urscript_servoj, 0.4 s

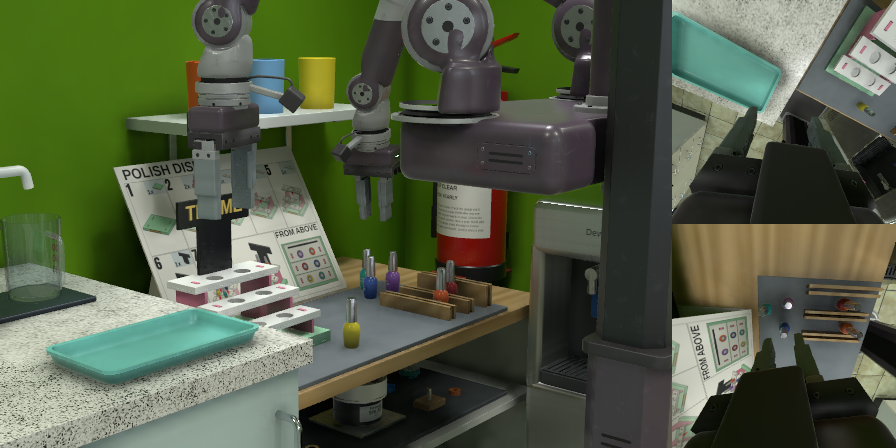R joints -2 48 23 86 -20 23 97, 488 -205 166, 3 -14 -99, -97 -23 0, 30. L joints 36 0 45 113 1 22 -20, 278 348 277, 0 -1 -100, 30 -96 0, 73. Torso joints 852. Base. Camera -646 1193 493, 65 -74 -19, -75 -66 0
servoj([-0.0328, 0.8359, 0.3964, 1.4955, -0.3570, 0.4072, 1.6950]) # right
rq_move(174) # right
servoj([0.6370, 0.0009, 0.7939, 1.9722, 0.0133, 0.3757, -0.3485]) # left
rq_move(57) # left
set_torso([0.852])
set_base([0.000, 0.000, 0.0000])

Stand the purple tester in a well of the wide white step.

servoj([0.0411, 0.9239, 0.5116, 1.3762, -0.6875, 0.3307, 1.9153]) # right
servoj([0.6370, 0.0014, 0.7941, 1.9719, 0.0115, 0.3753, -0.3468]) # left
set_base([0.000, 0.000, -0.0001])
